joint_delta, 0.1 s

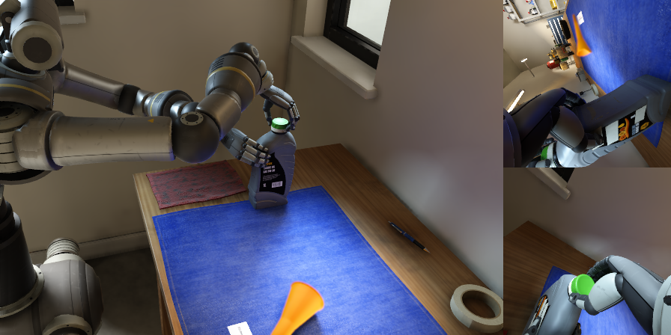R joints 117 24 -81 83 54 -91 74, 767 -77 246, 0 -1 -100, 95 -31 0, 32, tips 24 21 104, 16 68 105, 1 64 105, -10 61 102, -23 71 92. L joints 79 24 -65 103 24 -41 -37, 722 -72 154, 90 -7 -42, 7 100 0, 49, tips 14 -13 104, 17 -75 106, 3 -76 105, -11 -75 102, -24 -73 92. Torso joints 164. Camera 317 -1032 787, 31 78 -54, 94 -34 5

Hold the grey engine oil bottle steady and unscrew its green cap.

R498509505504507526458485t487539479i501474493m503489497r500499500 L501503495499509509494485t503456480i500527496m500516497r500506500l501504501
